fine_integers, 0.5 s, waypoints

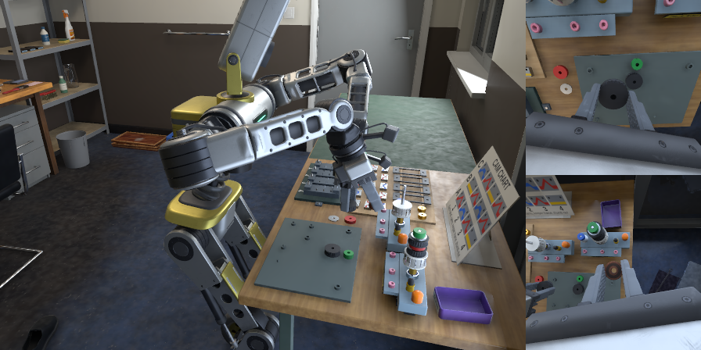R 447 -252 280, 45 12 -88, 26 -96 0, 25. L 369 -25 140, 0 -1 -100, -23 -97 1, 41. Base. Camera 472 -1044 703, -29 86 -43, 95 32 -2
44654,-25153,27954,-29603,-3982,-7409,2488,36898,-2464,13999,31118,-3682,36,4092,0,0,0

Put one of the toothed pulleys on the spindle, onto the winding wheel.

44655,-25158,27961,-29607,-3980,-7407,1306,49029,3291,21962,31143,-3679,54,3240,-6,0,1
